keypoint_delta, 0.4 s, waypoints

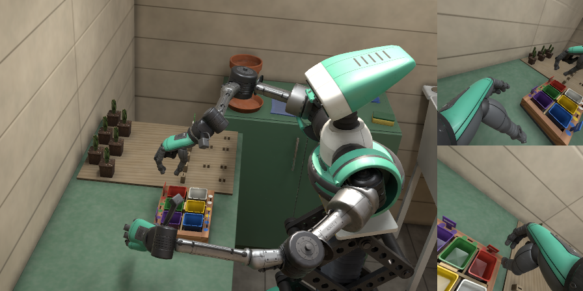R -77 974 1421, -11 99 -1, -99 -11 9, 26, tips 15 26 125, 24 67 125, 6 67 125, -10 41 65, -22 40 58. L -95 982 1133, 28 72 64, 91 0 -41, 96, tips 15 12 123, 21 -106 124, 4 -106 125, -13 -107 122, -28 -104 102. Base. Camera 1964, 4 52 85, 100 -7 0

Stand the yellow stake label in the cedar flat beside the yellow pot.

R524498662498499504507501504i500500500m500500500r500499500l500499501 L500499500500501501500501501 B500500500
